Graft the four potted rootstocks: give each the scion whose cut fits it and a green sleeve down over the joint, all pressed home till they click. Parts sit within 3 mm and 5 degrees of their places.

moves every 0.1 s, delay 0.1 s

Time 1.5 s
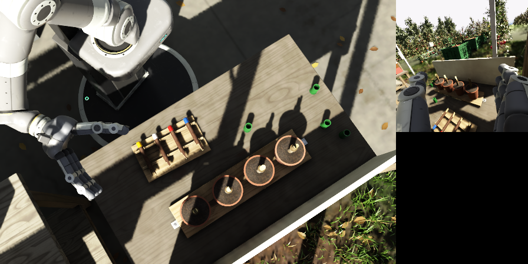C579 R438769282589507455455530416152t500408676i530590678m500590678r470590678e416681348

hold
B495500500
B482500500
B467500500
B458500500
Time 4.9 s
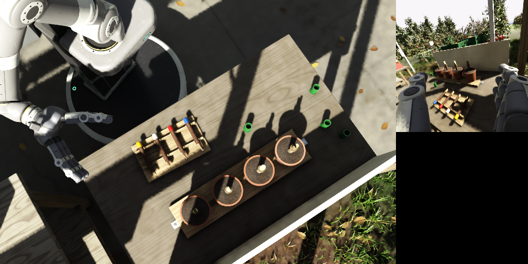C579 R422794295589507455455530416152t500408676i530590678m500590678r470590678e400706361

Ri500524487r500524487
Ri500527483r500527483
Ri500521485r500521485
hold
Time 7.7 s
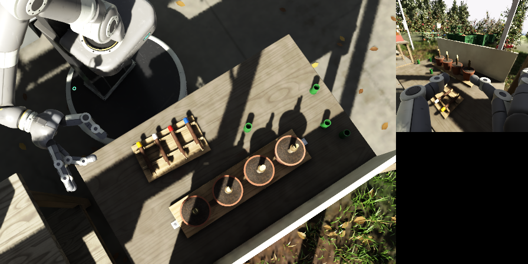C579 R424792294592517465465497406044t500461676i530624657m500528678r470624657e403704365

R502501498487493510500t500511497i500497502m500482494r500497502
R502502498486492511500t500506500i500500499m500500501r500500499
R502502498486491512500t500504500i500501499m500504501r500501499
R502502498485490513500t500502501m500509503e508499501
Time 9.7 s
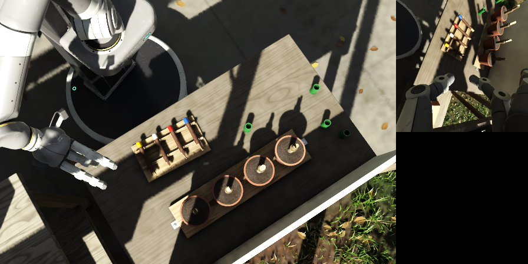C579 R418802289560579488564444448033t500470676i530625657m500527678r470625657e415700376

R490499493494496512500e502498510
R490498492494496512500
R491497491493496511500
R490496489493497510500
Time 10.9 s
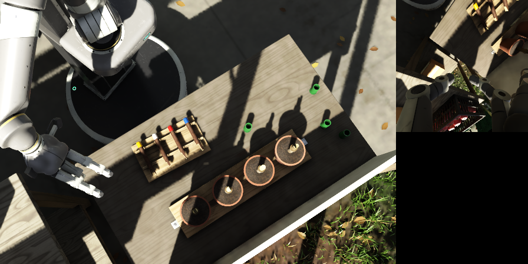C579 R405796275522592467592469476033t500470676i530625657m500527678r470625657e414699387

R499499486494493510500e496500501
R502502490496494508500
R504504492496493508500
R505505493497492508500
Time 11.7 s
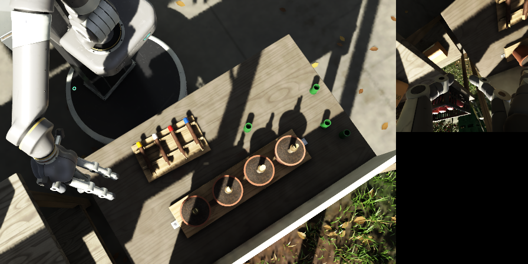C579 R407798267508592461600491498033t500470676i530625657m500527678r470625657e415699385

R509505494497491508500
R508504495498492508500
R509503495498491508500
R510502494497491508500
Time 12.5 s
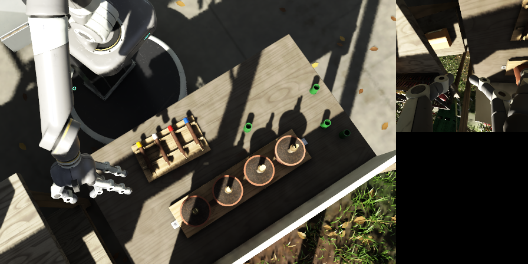C579 R416801261497589454595517527033t500470676i530625657m500527678r470625657e418699383

R509499493495489511500e514500502
R506497492493489515500e519500503
R496494491491492519500e527501506
R484491493490498520500e534503509
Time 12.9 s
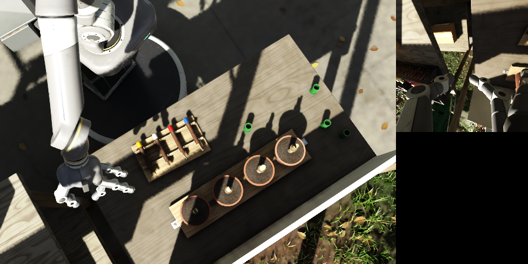C579 R417801259490585448588533535033t500470676i530625657m500527678r470625657e422699384

R477489496490503517500e534504509
R473488498490504514500e532504508
R475488500491504512500e531505507
R478487501492504510500e531507507
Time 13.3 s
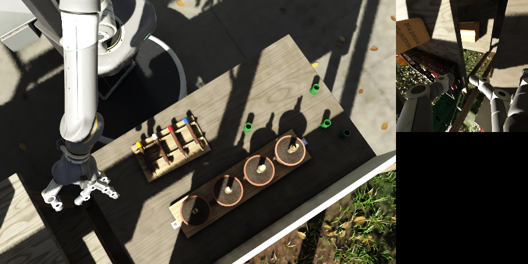C579 R406795257469571437577558526033t500470676i530625657m500527678r470625657e436700387

R480488502492504509500e530508506
R482489504493504508500e529508505
R485490504494502507500e529509505
R487490505494501507500e529510505
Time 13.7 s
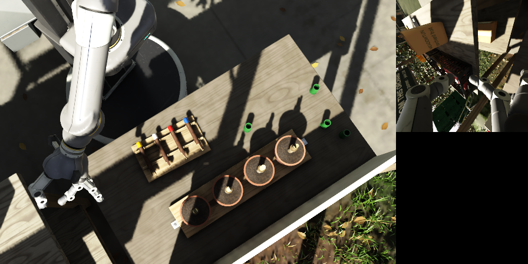C579 R397790258457559431570570516033t500470676i530625657m500527678r470625657e447703390

R491491505495500506500e528511505
R495493505497498506500e527511505
R500494504499495507500e525512505
R507497503502491508500e523511506
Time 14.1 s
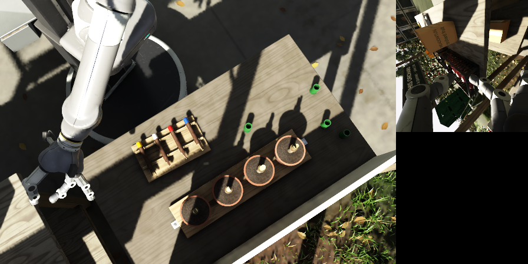C579 R394786260454550427563577513033t500470676i530625657m500527678r470625657e459707392

R517498502505487510500e520511508
R529501500508481512500e517509511
R541503498512474515500
R550504498514469518500
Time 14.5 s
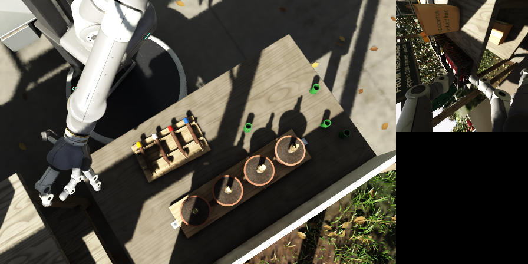C579 R404786260464551422543584534033t500470676i530625657m500527678r470625657e468712395

R555504499514466519500
R555504501512466518500
R551503503510468517500e491496511
R547502505508469516500e492497510
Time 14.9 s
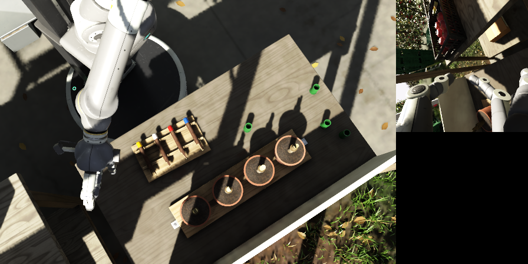C579 R426788260485559420500580559033t500470676i530625657m500527678r470625657e468712401

R544501507506470515500e491496509
R540501509505472514500e490495508
R537501510504473513500e489494507
R535501511503474512500
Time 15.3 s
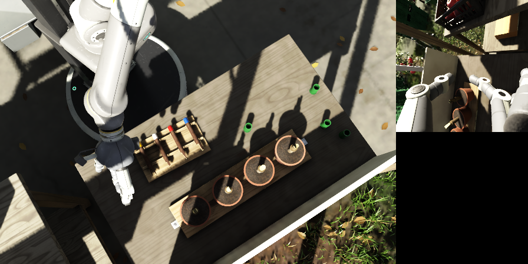C579 R448789264507567426450567555033t500470676i530625657m500527678r470625657e466712406

R532500512503475511500
R530500513502476511500
R528500514501477511500
R526500514501478510500e494498504
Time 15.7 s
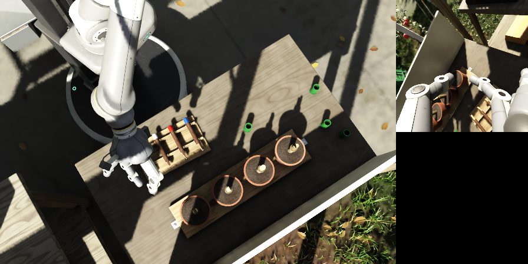C579 R462790270521572434421553532033t500470676i530625657m500527678r470625657e462710408

R523500514501479509500e494498502
R522501514501480508500e493497502
R520500514500481508500e493497502
R518500514500481507500e493497502
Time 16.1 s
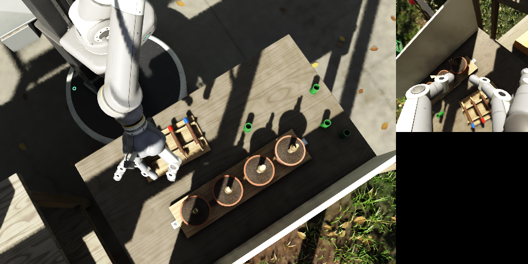C579 R472790275529576441409541509033t500470676i530625657m500527678r470625657e459709410

R515500514500483506500e493497501
R514500513500484506500e494497501
R513500512500485506500
R512500511500486505500
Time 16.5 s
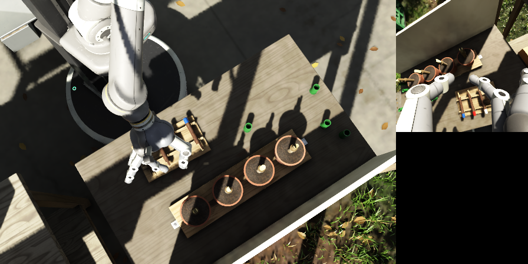C579 R480790283536579451407530481033t500470676i530625657m500527678r470625657e457708412

R510500510499487505500
R508500510499488504500
R508500510500489503500
R506500508500491503500
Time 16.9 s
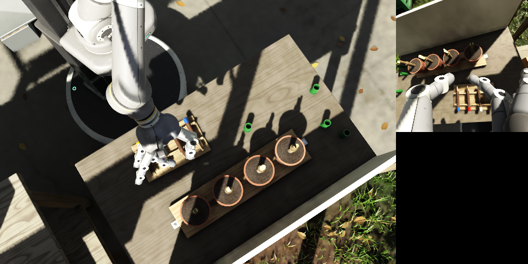C579 R484790287538581456410523465033t500470676i530625657m500527678r470625657e455707412

R505500507500492503500
R505499506500493503500
R504499505499494502500
R503500504499495501500
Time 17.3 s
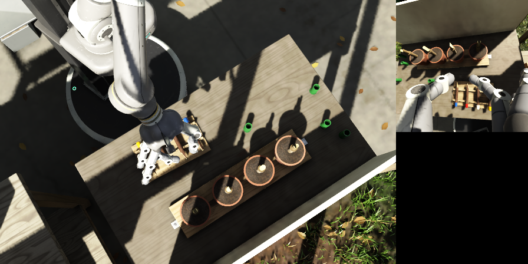C579 R486790290540583461414519453033t500470676i530625657m500527678r470625657e454707412

R502500503500496501500
R501500502
hold
hold
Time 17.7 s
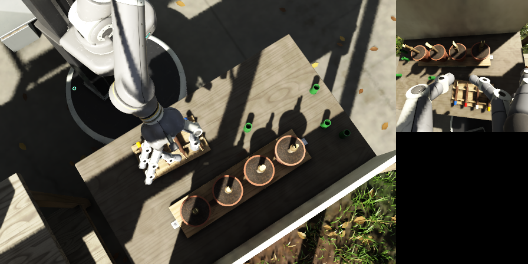C579 R488790292541583463416517448033t500470676i530625657m500527678r470625657e453707413

hold
R491511507500500503500
R482523515500501506500
R477533521501502513500
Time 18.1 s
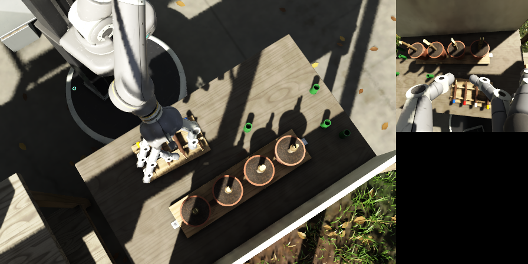C579 R485793294538585463416515448033t500470676i530625657m500527678r470625657e454707414

R474540523502503519500
R474545522502504520500
R474547521502503517500
R476549517501501510500
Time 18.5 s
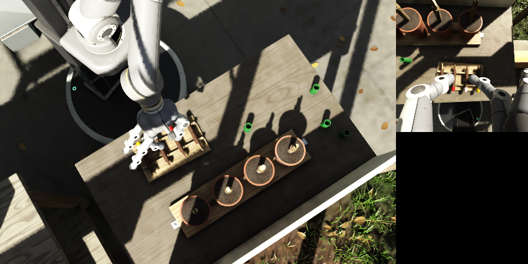C579 R473812304514592463412494452033t500470676i530625657m500527678r470625657e466715422

R479550512
R485544506
R491537500
R497530496
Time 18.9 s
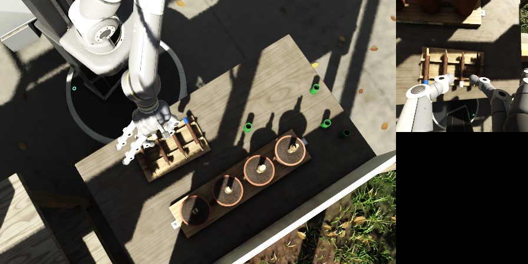C579 R465832308508593464413489452033t500470676i530625657m500527678r470625657e469716418

R500523494
R501512496
hold
hold
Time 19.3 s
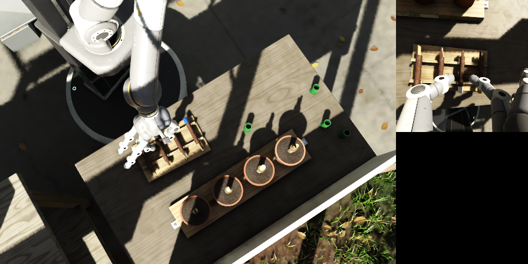C579 R465841306508593464413489453033t500470676i530625657m500527678r470625657e468713406

hold
R500511495500501500500t500504500m500495500
R501521492t500505500
R501521491m500494500
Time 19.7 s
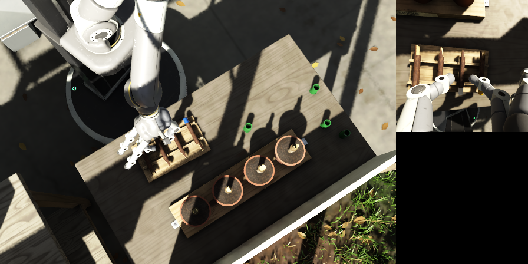C579 R465842306508593464412489453032t500471676i530625657m500526678r470625657e469713404

R501517494t500505500m500494500
R501512496t500505500m500494500
R501507497m500494500
R500503499t500505500m500494500
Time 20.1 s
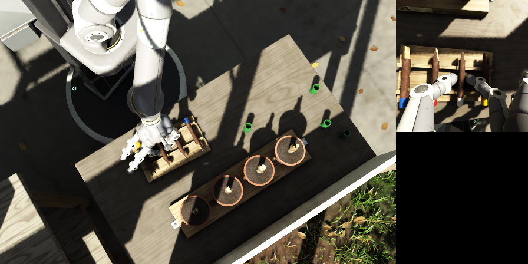C579 R465851302508593464412489453017t500478676i530625657m500518678r470625657e470713393

Rt500504500m500494500
Rt500505500m500494499
Rt500511495i500497503m500481491r500497503
Rt500523489i500493506m500464479r500493506
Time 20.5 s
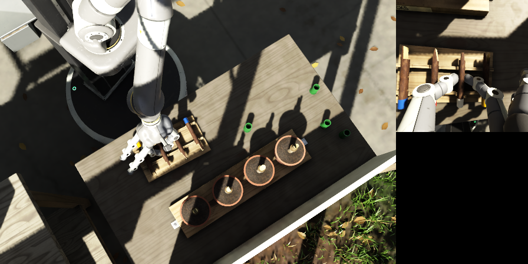C579 R465851302508593464412489453011t500480676i530625657m500514679r470625657e470713392

Rt500532482i500493506m500452467r500493506
Ri500492506m500454468r500492506
Rt500531483i500492506m500453468r500492506
R500498500500502499500i500492506r500492506
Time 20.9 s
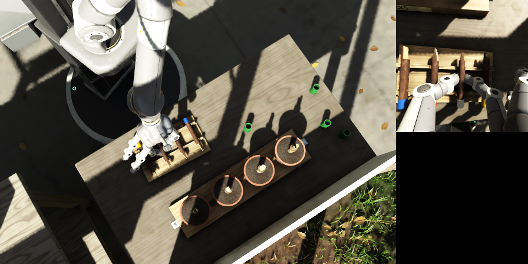C579 R465851302508593464412489453007t500483675i530616664m500513678r470616664e470713392

R500489499501509496500i500492505r500492505
R501480498502518493500i500492505r500492505
R502473495502525491500i500492505r500492505e515512529
R504469492503528490500i500492505r500492505e529524534
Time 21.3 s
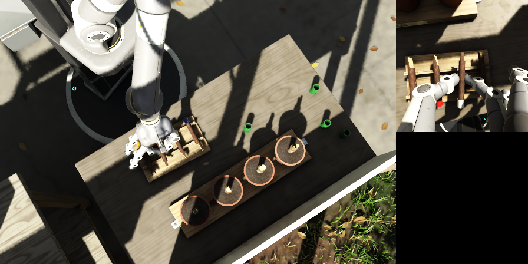C579 R466845301508593464404497471007t500483675i530606671m500513678r470606671e469713396

R507466489503529489500e536532529
R509463485502530488500e532530520
R511462481502531488500e519518508
R511463479503531488500e509508498
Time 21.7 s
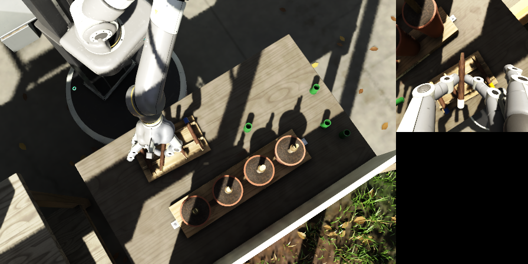C579 R469829296508593464402515516007t500483675i530600675m500513678r470600675e483724409

R511464477503531488500
R513464475503532487500
R515465474503532487500
R515467472502533487500
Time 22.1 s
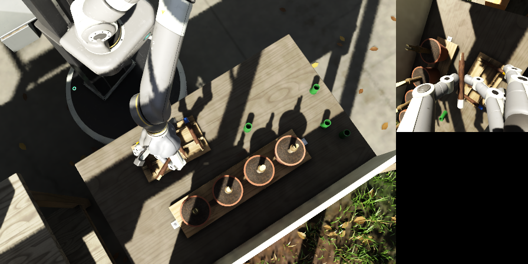C579 R474813286508593464426530560007t500483675i530600675m500513678r470600675e486727406

R515469471501533485500
R515473472499531481500
R514477474496529478500
R513481476494527475500
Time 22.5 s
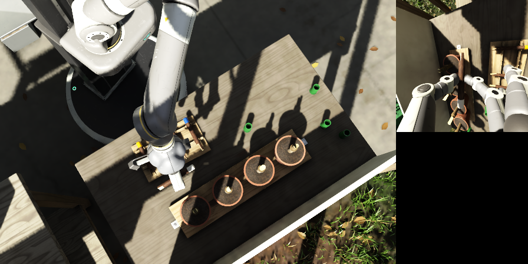C579 R481800273513591460472542586007t500483675i530600675m500513678r470600675e487727399

R513484477494525473500
R511488478495522472500
R510492479495520470500
R510495482495519469500
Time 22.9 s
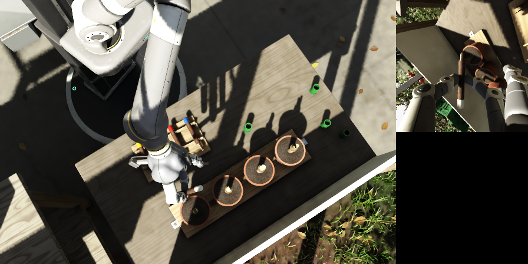C579 R487793263530578445524549584007t500483675i530600675m500513678r470600675e483723397

R508498485496517468500e481484493
R507502487497514468500e477483487
R505504488498511469500e469479481
R504505491499509472500e473483478
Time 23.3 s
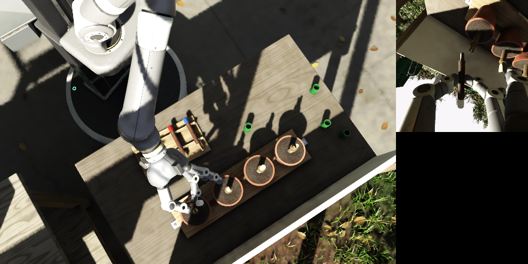C579 R492792255548556432564531571007t500483675i530600675m500513678r470600675e475716393

R503505494500508474500e486492479
R503506496501506479500
R501506497502504485500
R500503498502502491500
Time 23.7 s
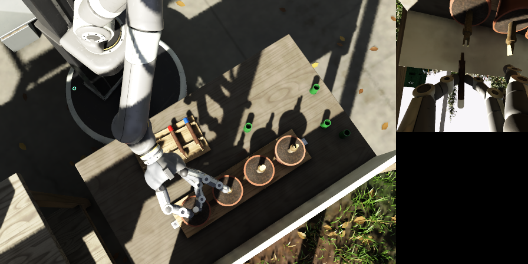C579 R493794252557537427578505563007t500483675i530600675m500513678r470600675e467712384

hold
hold
hold
hold
R501505501
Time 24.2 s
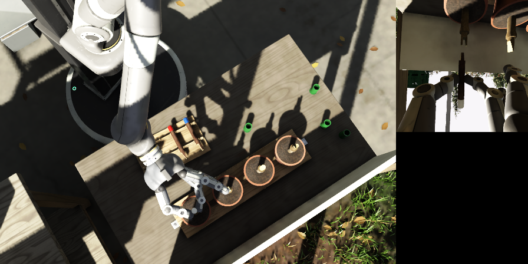C579 R493794252558535427579500562007t500483675i530600675m500513678r470600675e467712382

R501511502501499499500
R501514501
R500514500
R500513500
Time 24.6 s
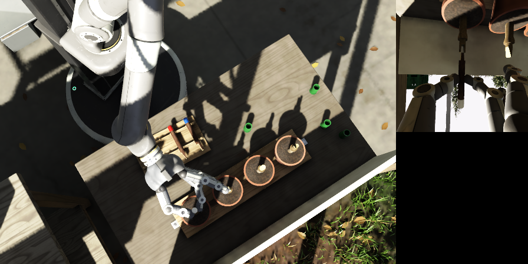C579 R494798252559535427578498562007t500483675i530600675m500513678r470600675e468713379

R500512500
R500511500
R500508500
R500510501
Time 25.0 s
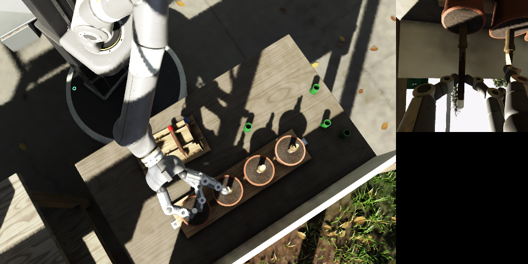C579 R494803252559535427578499563007t500483675i530600675m500513678r470600675e471716376

R501512500
R501512500
R500511501
R501508501
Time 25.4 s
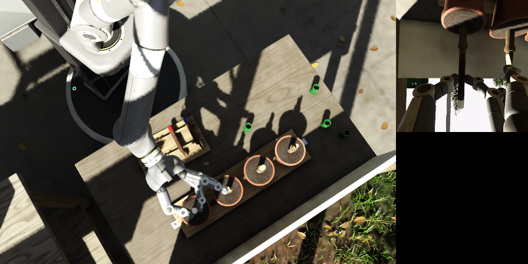C579 R494803252559534427578499563007t500483674i530600675m500513678r470600675e472716375

R501504501
R500504501
hold
hold
R500502501t500516493m500473487
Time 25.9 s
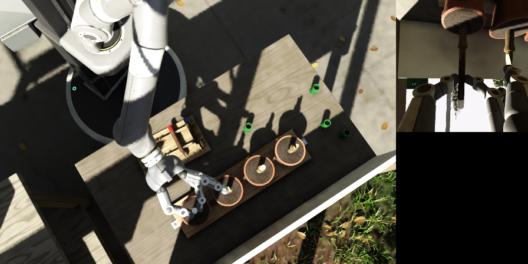C579 R494803252559535427578499563007t500483674i530600675m500513678r470600675e471716376

R500501501t500499500m500499500
R500500502t500499500m500501500
R498499504500499501500t500498500m500502500
R493496510497496507500t500498499m500503499e498497510
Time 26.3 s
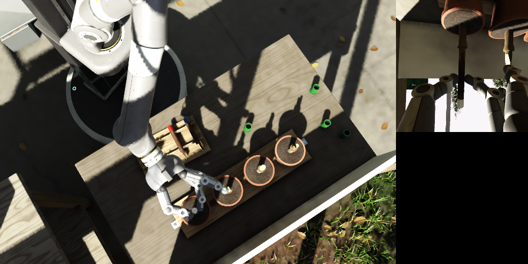C579 R494803253559535427578499563012t500480675i530600675m500515678r470600675e471715377

R489492517493493513500t500492500i500507496m500510500r500507496
R491489522491491517500t500486501i500514491m500516500r500514491
R495488523490489520500t500489501i500515491m500513500r500515491
R504488526488487522500i500514490r500514490e512505537
